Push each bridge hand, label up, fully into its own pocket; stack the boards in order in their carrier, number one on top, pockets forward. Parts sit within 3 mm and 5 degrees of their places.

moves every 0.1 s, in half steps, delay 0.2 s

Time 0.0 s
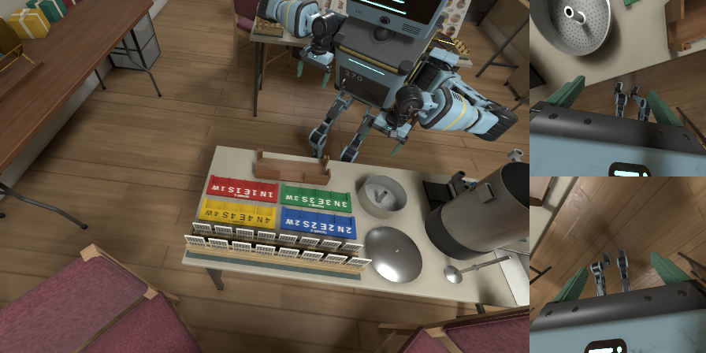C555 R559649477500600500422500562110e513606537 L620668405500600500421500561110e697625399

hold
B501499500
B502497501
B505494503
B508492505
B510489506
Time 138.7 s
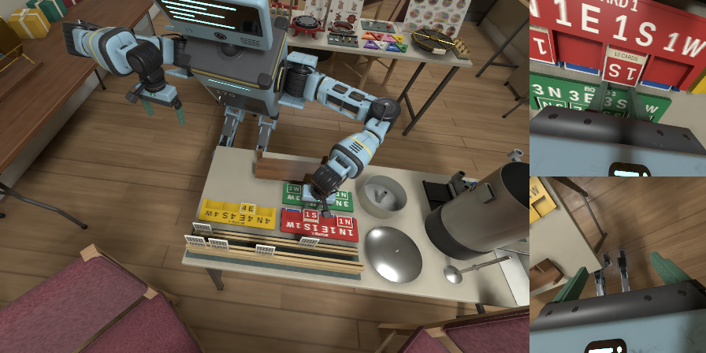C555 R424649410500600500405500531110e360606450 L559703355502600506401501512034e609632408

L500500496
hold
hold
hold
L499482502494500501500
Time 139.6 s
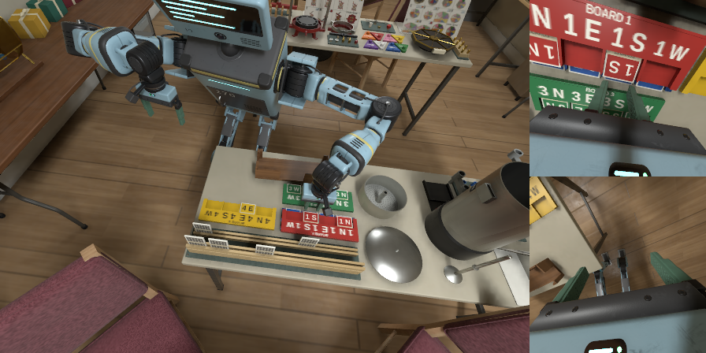C555 R424649410500600500405500531110e360606450 L558697352500600494401501512034e611632411

L487468465443500506500
L485476457441500507500
L486484452441500507500
L486494448441500507500
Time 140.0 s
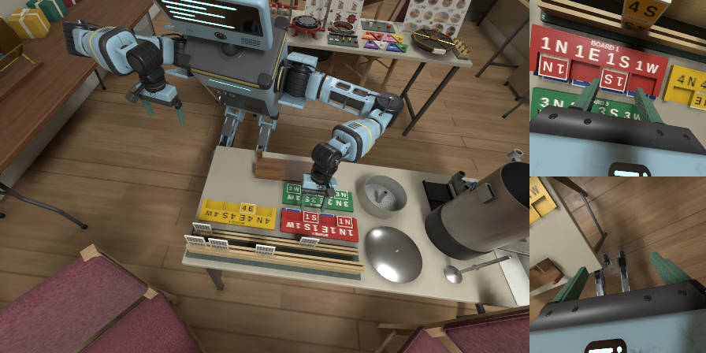C555 R424649410500600500405500531110e360606450 L555690345496588453401501511062e617635420

L487500444443500506500
L487508446452500507500
L490514453462500507500
L495514463475500503500
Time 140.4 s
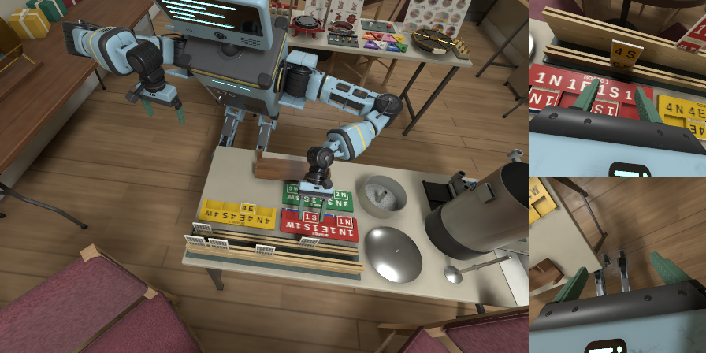C555 R424649410500600500405500531110e360606450 L552689333492562422401501511062e617638421

L496512473484500502500e490498479
L500508486e494492487
L500502496497500501500e497500498
Le500502500
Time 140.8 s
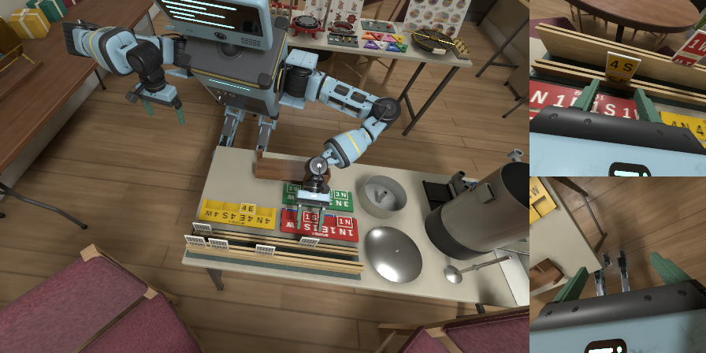C555 R424649410500600500405500531110e360606450 L551692327490551415401500511062e615637417

hold
hold
hold
hold
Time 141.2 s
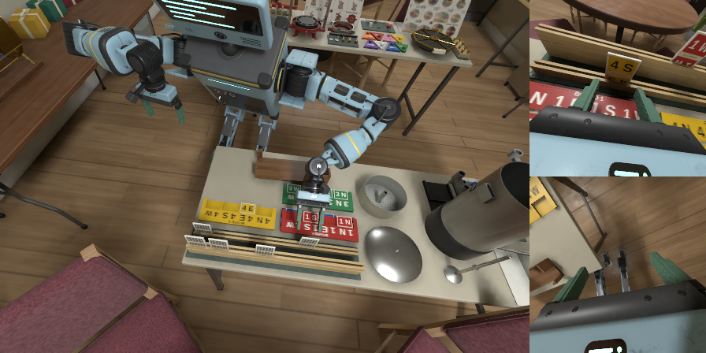C555 R424649410500600500405500531110e360606450 L551692327490551414401500511062e615638417

L498510482
L494520465
L493522462
L497520467
L498514477
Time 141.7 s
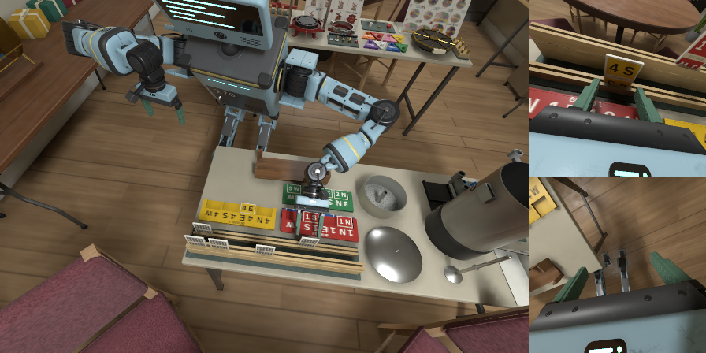C555 R424649410500600500405500531110e360606450 L550695322490551414401500511062e612637412

L497508486
hold
L501502498
hold
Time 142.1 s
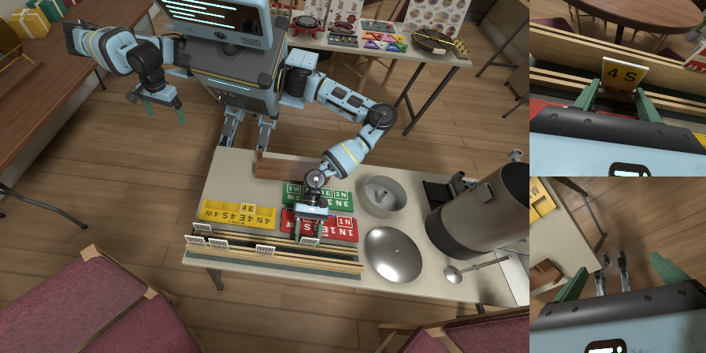C555 R424649410500600500405500531110e360606450 L549697318490551414401500511062e610638409

L500500500500500500486
hold
hold
hold
L500498500
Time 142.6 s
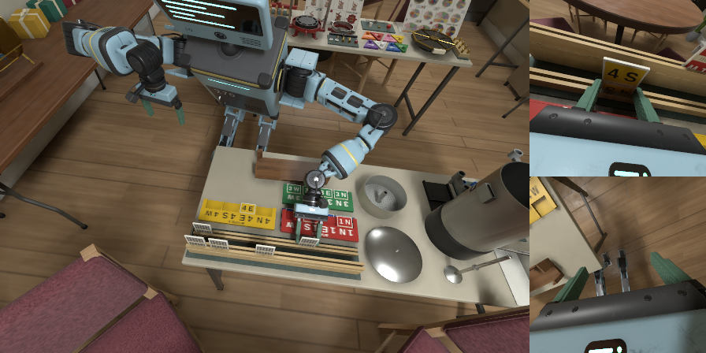C555 R424649410500600500405500531110e360606450 L550698318490551414401500511056e610638409

L500492500
L500482500
L500466500
L501456503501500498500
L499460523511500498500
